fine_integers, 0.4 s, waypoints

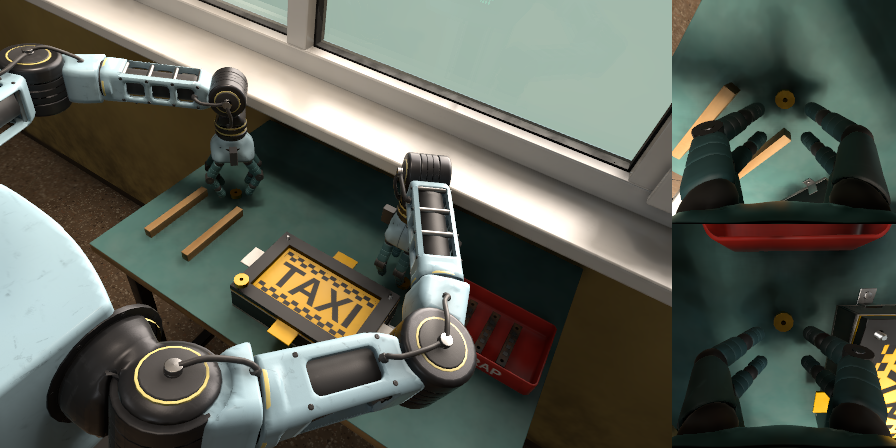R 562 -264 50, 0 0 -100, -100 -1 0, 40, tips 19 -28 131, 19 28 132, -19 28 131, -19 -28 131. L 537 119 50, 0 0 -100, 72 -70 0, 40, tips 19 29 131, 19 -28 131, -19 -28 131, -19 28 131. Base. Camera -11 -420 731, 62 32 -72, 55 -83 10
56234,-26397,4979,22258,-22101,21,3962,1859,-2802,13114,1857,2780,13159,-1857,2783,13095,-1857,-2773,13099,53744,11879,5032,-28920,-12203,12,4034,1899,2867,13138,1857,-2787,13076,-1857,-2792,13093,-1857,2770,13055,0,0,0

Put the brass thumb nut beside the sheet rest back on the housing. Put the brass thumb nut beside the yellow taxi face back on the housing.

56227,-26441,1414,22252,-22096,17,4018,1862,-2801,13117,1857,2838,13153,-1857,2791,13089,-1857,-2702,13123,53670,11762,1476,-28954,-12223,-37,4055,1900,2934,13093,1857,-2877,13070,-1857,-2811,13093,-1857,2790,13055,1,-7,-3
